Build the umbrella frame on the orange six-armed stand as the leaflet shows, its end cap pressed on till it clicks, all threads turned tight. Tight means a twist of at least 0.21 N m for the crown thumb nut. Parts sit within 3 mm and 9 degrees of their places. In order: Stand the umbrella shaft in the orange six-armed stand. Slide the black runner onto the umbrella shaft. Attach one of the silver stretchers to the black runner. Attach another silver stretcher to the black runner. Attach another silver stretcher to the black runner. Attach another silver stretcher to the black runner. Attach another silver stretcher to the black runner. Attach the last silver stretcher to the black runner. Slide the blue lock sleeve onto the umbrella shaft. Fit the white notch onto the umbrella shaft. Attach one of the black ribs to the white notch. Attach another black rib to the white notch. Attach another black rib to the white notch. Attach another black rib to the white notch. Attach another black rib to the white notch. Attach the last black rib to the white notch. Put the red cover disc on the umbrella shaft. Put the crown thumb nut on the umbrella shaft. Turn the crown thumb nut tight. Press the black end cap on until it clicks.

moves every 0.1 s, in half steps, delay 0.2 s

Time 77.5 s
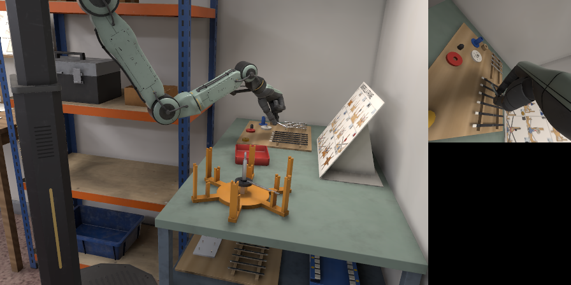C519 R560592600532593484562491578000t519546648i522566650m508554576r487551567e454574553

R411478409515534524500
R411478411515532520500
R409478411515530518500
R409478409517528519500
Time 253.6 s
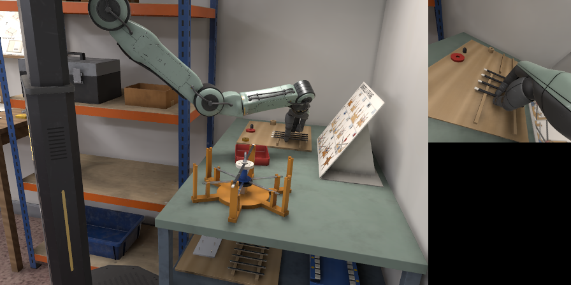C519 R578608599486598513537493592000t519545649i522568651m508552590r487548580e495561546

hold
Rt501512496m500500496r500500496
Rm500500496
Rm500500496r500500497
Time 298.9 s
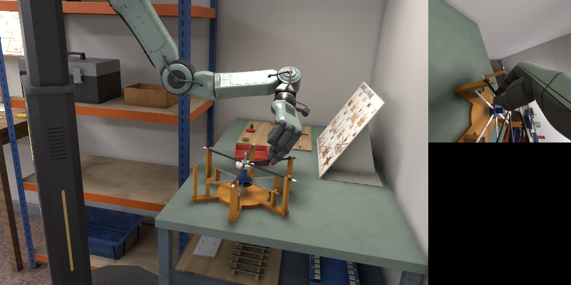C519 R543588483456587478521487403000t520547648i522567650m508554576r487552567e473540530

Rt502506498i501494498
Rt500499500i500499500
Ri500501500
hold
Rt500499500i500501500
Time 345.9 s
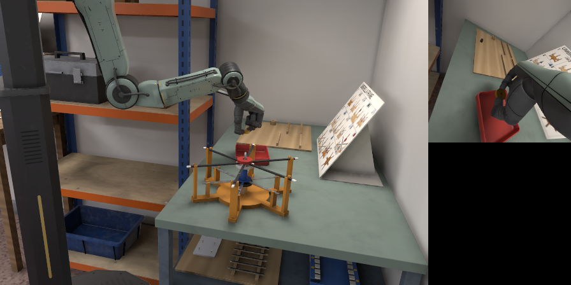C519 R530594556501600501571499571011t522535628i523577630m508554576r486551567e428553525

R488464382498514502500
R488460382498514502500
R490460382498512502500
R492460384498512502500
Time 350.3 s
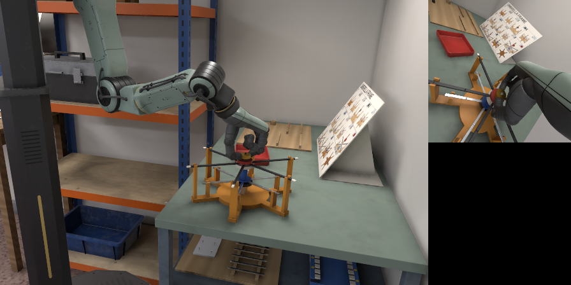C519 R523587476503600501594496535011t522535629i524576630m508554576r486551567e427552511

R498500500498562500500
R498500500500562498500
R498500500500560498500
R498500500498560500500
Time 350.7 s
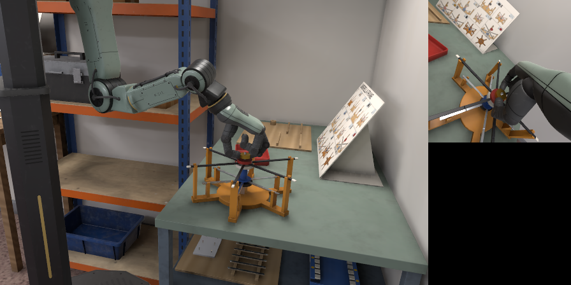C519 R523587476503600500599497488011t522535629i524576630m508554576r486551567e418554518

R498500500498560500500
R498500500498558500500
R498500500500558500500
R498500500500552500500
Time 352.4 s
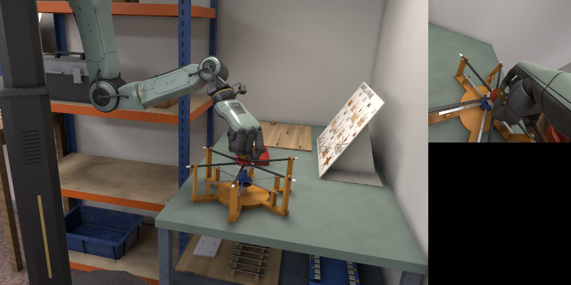C519 R522587476502600496557496418014t522533629i523578630m508554576r486551567e420554521

Rt500498500m500500501r500499501
Ri499501501m500499506r500498506
Rm500500507
Rm500500507r500499507
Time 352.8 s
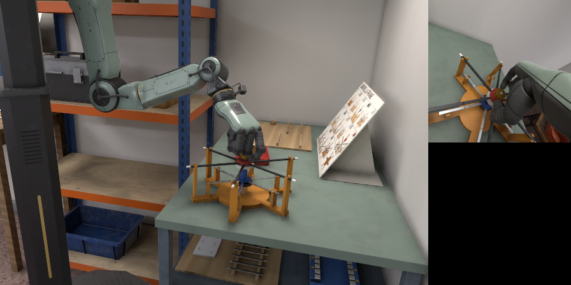C519 R522587476502600496557496418020t522529629i523582629m508554578r486550569e420554521

Rm500500507r500499507
Ri500501500m500499506r500499506
Rm500499504
R503500480500498500500
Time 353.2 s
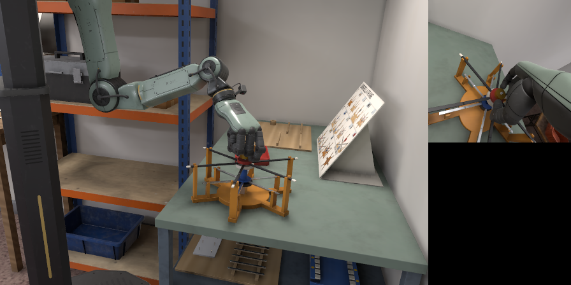C519 R522587476502600496557496418020t522529629i523582630m508553586r487548577e420554521

R505502452500494500500m500500501
R501502464500492500500
R500500498500492500500
R505502520500492500500t502502499
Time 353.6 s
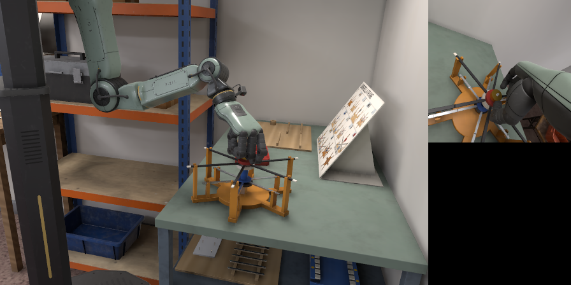C519 R522587470502600496560496420021t521528629i523583630m508553589r486548579e421554520

R511502526500492500500
R517500525500492500500t503502500
R525500517500494500500
R532500505500494500500
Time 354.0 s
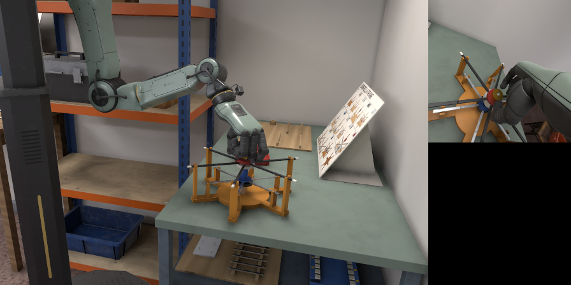C519 R523587474502600497564496423020t521529628i523583630m508553589r486548579e420554520

R532498495500492500500
R512500502500492500500
R481502523500492500500t499504499
R457502539500492500500t499503499
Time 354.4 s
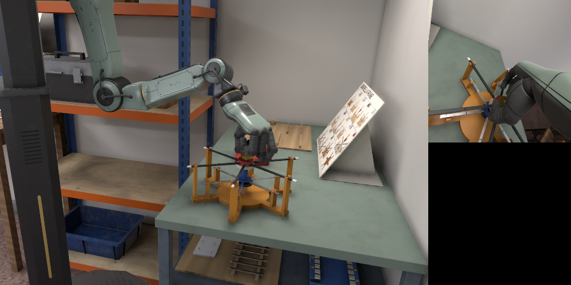C519 R529587475502600497568496427021t524528629i523583630m508553589r486548579e424553519

R451500540500492498500t499500499
R471500521500492500500t499499500
R496502494502492502500
R501502474502492500500i500495499
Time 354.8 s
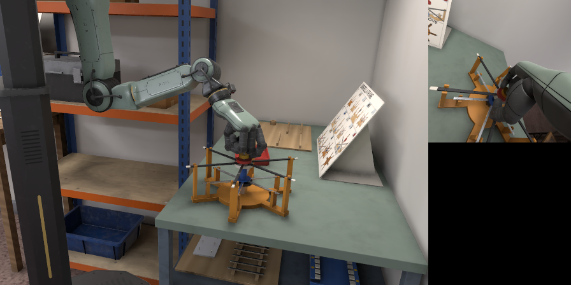C519 R521587482503600496573495432019t523531628i523587631m508553589r486548579e415554522

R495500470500492500500t500499500
R485500476500494500500
R475500481500494500500
R470502491500494500500i500496499
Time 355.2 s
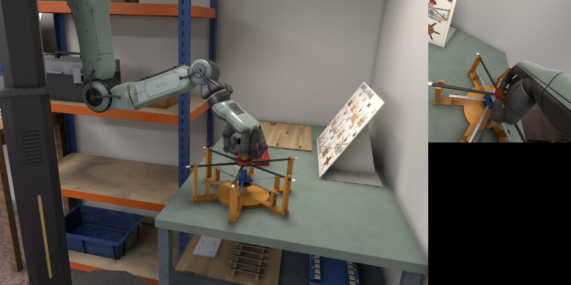C519 R521587478503600497578496437020t523530628i523585631m508553589r486548579e414554522

R470502499500492500500i500494499
R490502494500492500500
R523502481500492500500i501491497
R545500471500492500500
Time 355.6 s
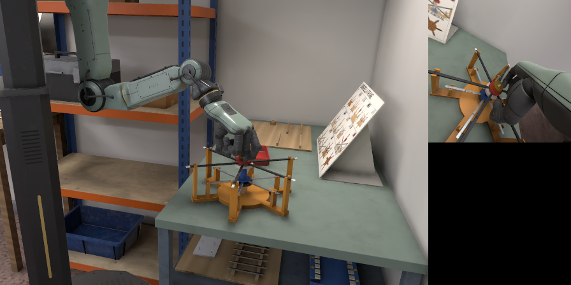C519 R516587475503600497581496442021t523529628i522585631m508553589r486548579e411554523

R553498468500492500500i500498499
R533498483500492500500i500502501
R504498506500492500500i499503501
R495500524500492498500t502502500
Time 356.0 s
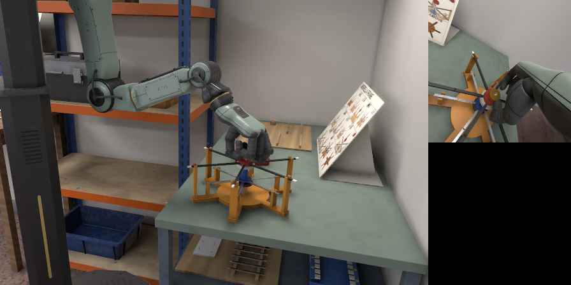C519 R525587470503600497584496446019t521528629i523579629m508553589r486548579e419554519

R499500532500492500500
R509500530500494500500i500501500
R521500525500494500500
R530500515500492500500t503501499
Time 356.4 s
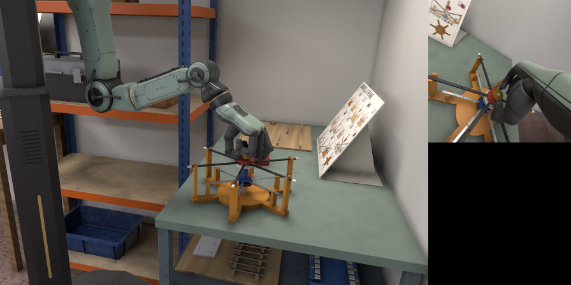C519 R525587475503600498588496452019t521529629i523582630m508553589r486548579e418554520

R532498505500492500500
R508500506500492500500
R472502515500492500500t499502499
R447502520500492500500
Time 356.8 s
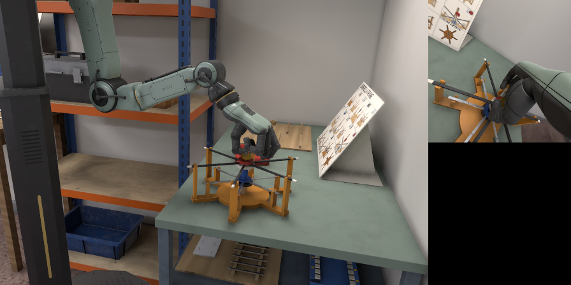C519 R529587477503600498590496457020t525529629i523583630m508553589r486548579e421554519

R441500522500492498500t499500500
R464500509502492500500t499499500
R498502490502492502500i500499500
R513502476500494502500
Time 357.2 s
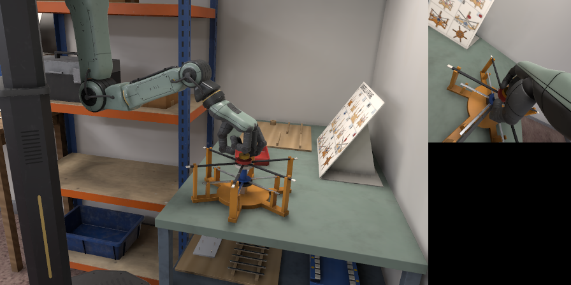C519 R519587482504600498593495464020t523530628i523585631m508553589r486548579e411554523

R507500470500494500500
R495500470500492500500
R485500472500492500500i499499500
R477500481500494500500i499497500
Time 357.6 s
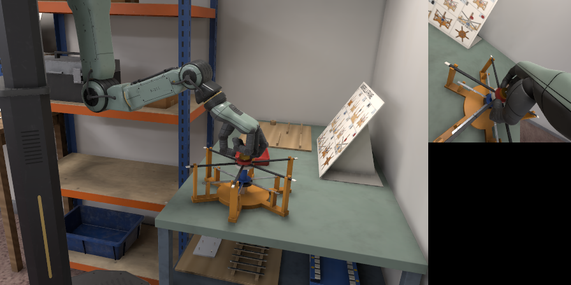C519 R521588477504600498595496469020t523530628i523584631m508553589r486548579e414554521

R472502489502494500500i500495499
R494502492502492500500i500494498
R528502491500492502500i501492498
R534500493i501493498
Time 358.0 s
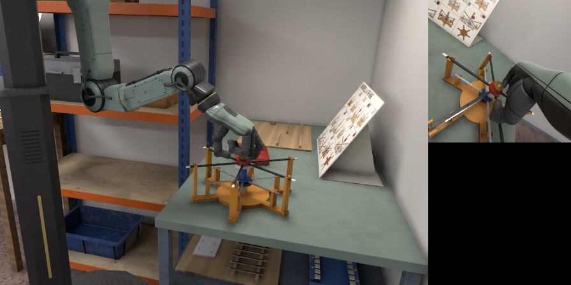C519 R517587473504600499597496475021t523529628i522586631m508553589r486548579e414554520

R520498497500498500500
Ri500501500
Ri499503501
hold
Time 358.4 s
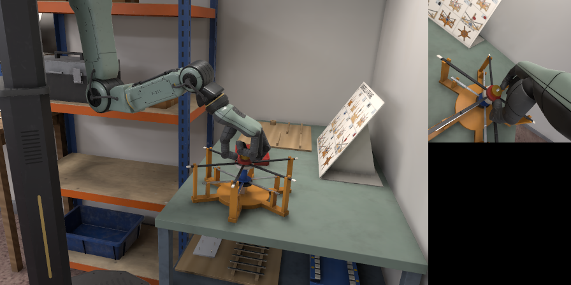C519 R522588472503600499597497477018t523529628i523580630m508553589r486548579e418554518

hold
R526500495500496500500
R546498489500492500500
R526498499500492500500
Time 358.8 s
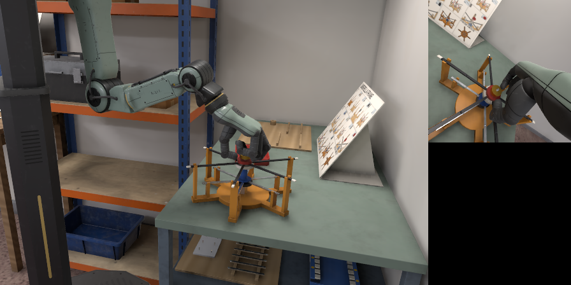C519 R522587472504600499597496478019t523529628i523583631m508553589r486548579e418554518

R496500514500492498500t500501500
R485500526500492498500
R489502532500494500500t502501500
R501502532500494500500t503501500
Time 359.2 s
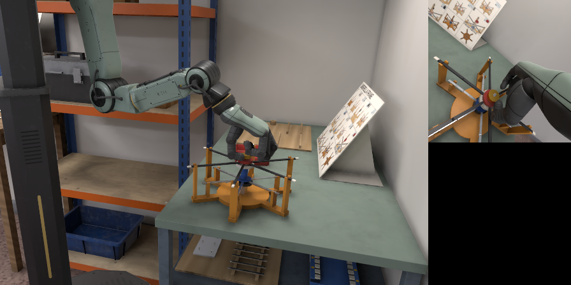C519 R526587473504600499599496485020t520529629i523583631m508553589r486548579e421553516

R513500528500492500500
R523500521500492500500t503502500
R526500515500492500500t502502499
R494500508500492500500
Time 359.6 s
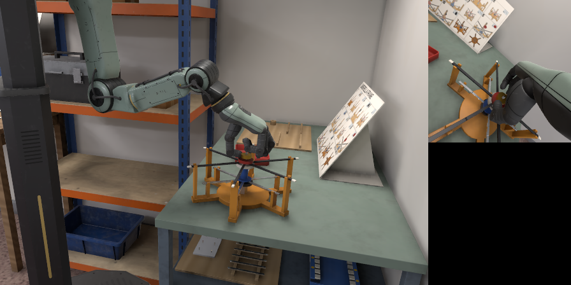C519 R527587479504600499599496491021t523528629i523583631m508553589r486548579e421553517

R458502503500492500500t499503499
R438502500502492500500
R442500498502492500500t498500500
R476500495500492502500
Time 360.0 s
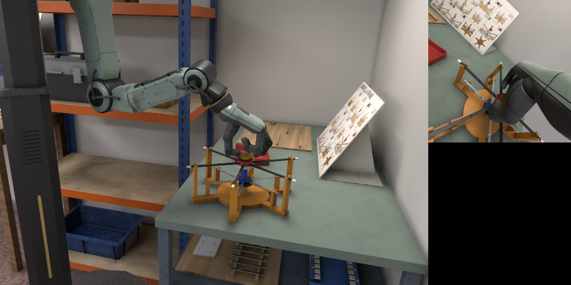C519 R521588480504600499600496497018t524531629i523583631m508553589r486548579e417554519

R510502488500492502500t499499500i500498499
R521502479500494502500
R515500472500494500500
R503498470500492500500
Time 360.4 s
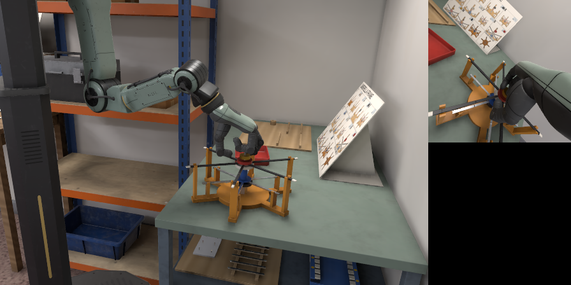C519 R519588479504600500600496503019t522530629i523583630m508553589r486548579e416554519

R491498472500492500500
R483500477500494500500
R481502481500494500500i501495499
R508502494502492500500i501493498
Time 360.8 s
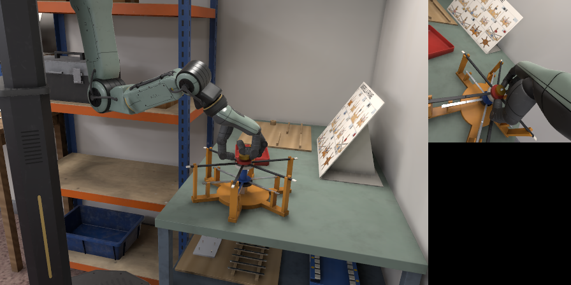C519 R519587473504600499599496509021t522530628i522588631m508553589r486548579e420553515

R540500503500492502500i501492498
R558498510500492502500i501494498
R558496510500492500500i500499500
R524498509500492498500i500502501
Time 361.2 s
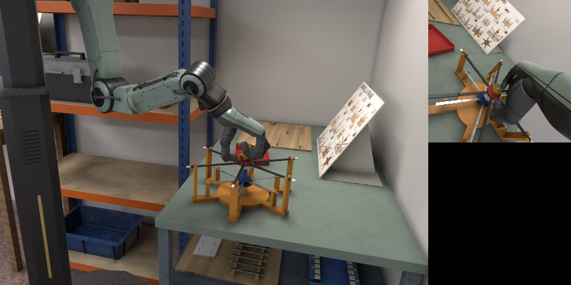C519 R526587472503600500599497515018t522530629i523580629m508553589r486548579e427552511

R490500510500492498500
R475500517500492498500
R479500525500492500500t503501500i500501500
R491500532500494500500
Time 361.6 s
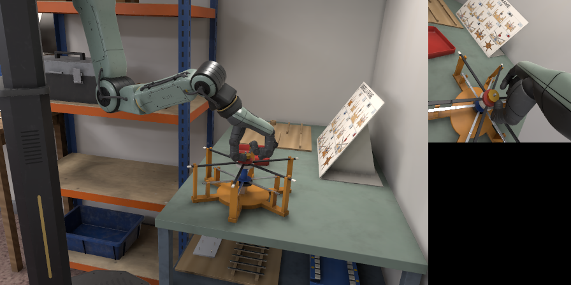C519 R527587474504600500597496522019t520530629i523582630m508553589r486548579e427552510

R503502532500494500500
R515500530500492500500t503501499
R519500523500492500500t502502499
R494500504500492500500t500502499
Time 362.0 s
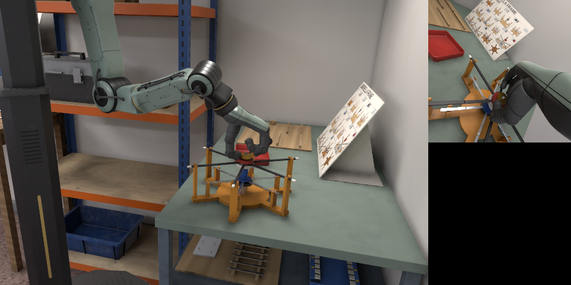C519 R526587480504600500596496527020t524528629i523583630m508553589r486548579e426552512

R460500487500492500500
R443502478502492500500t498501499
R447502478502492500500t498500500
R478502487500492502500
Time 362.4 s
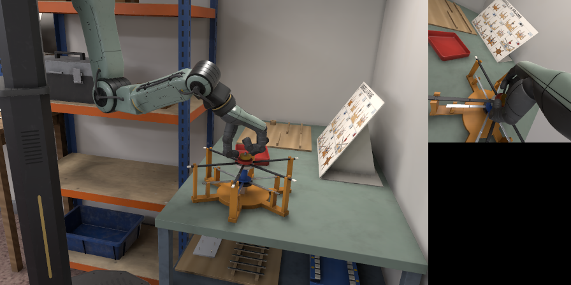C519 R522587480504600500594496533019t524530629i523583630m508553589r486548579e425553513

R512500494500492502500
R526500489500492502500i499499500
R525498481500492500500i499500500
R515498474500494500500
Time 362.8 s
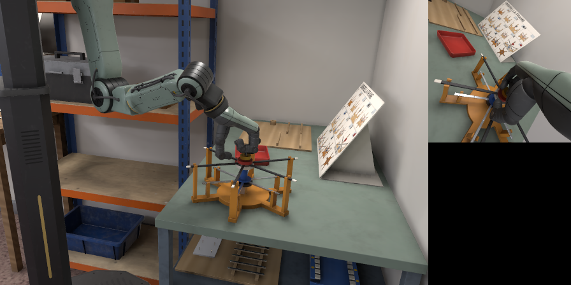C519 R519588477504600501592496540019t522530629i523583630m508553589r486548579e425552511

R503500470500494500500
R493500470500492500500
R491500476500494500500i500496499
R510500498500494500500i501493499
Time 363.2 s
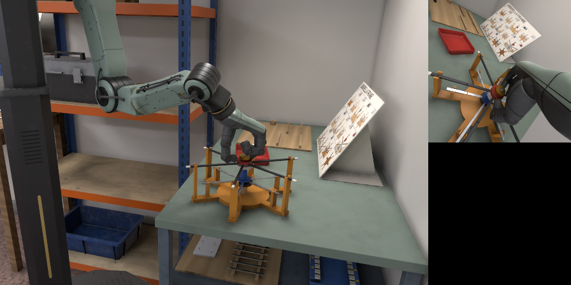C519 R521587472504600501589496544021t522530629i522587631m508553589r486548579e429551507

R531500517500492500500i501492498
R527498517i500494498
R512498506i500499500
R502500502500500500500i500502501
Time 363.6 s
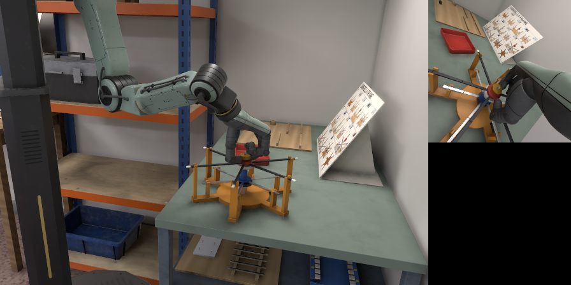C519 R525587472504600502587496549018t522530629i523581630m508553589r486548579e432550505

hold
hold
hold
R524500513500496500500
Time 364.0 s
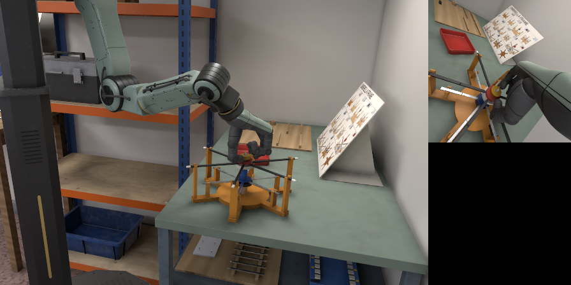C519 R525587473504600501587496549018t522530629i523582631m508553589r486548579e433550504

R539498525500492500500
R517498517500492500500
R488500506500492500500
R474502509500494500500
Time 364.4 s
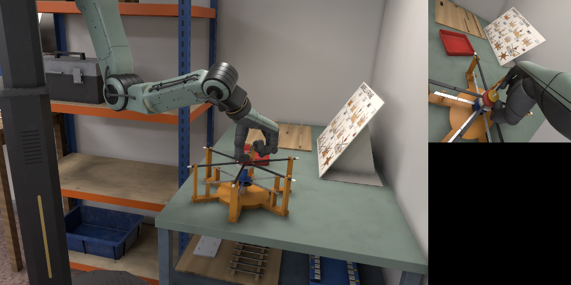C519 R530587475504600502585496553020t520529629i523583631m508553589r486548579e436548503

R471500517500492500500t503500500
R479500525500492500500
R491500532500492500500t505500500
R503502534500492500500t504501499
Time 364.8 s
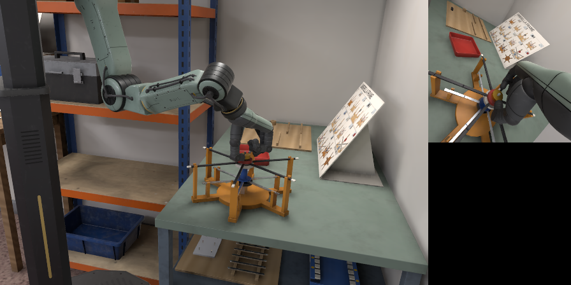C519 R525587477504600502582496558020t520529629i523583631m508553589r486548579e434549504

R509500528500494500500
R492500502500494500500t500502498
R467500473500492500500t499502499
R455502459500492500500t498501500
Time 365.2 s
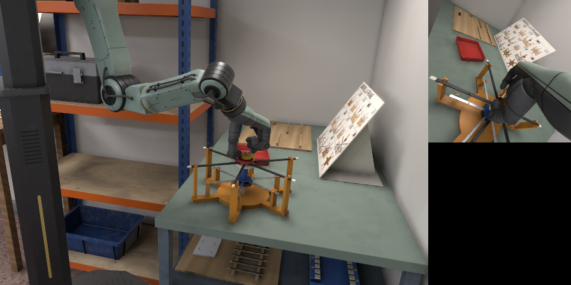C519 R525587483504600502578496562020t525529629i523583631m508553589r486548579e433550507

R459502461500492500500
R485500482500492502500t498500501
R514500498500492502500t499500500
R528500499500492502500
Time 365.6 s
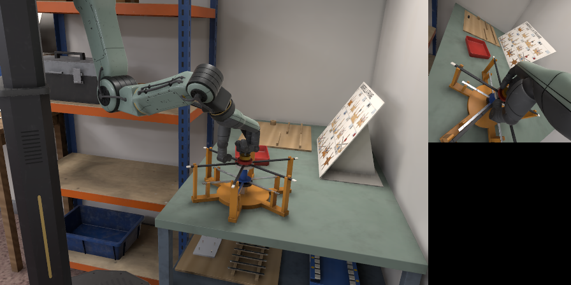C519 R517588476504600502574496568019t523530629i523584631m508553589r486548579e432550504

R528498491500492500500
R523498481500492500500i499501500
R515500474500494500500
R505500470500494500500i499498499
